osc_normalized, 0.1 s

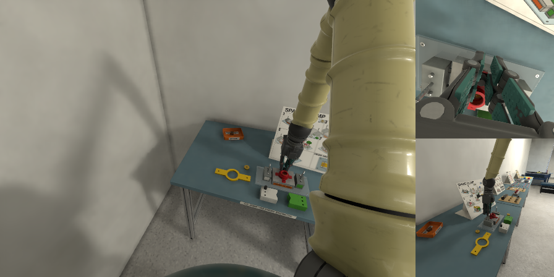R 498 -612 67, 0 -1 -100, -65 -76 0, 12. Base. Camera 129 -35 698, 71 -30 -63, -39 -92 0

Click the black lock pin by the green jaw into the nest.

[0.000, 0.000, 0.000, 0.000, 0.000, 0.000, 0.58, 0.000, 0.000, 0.000]
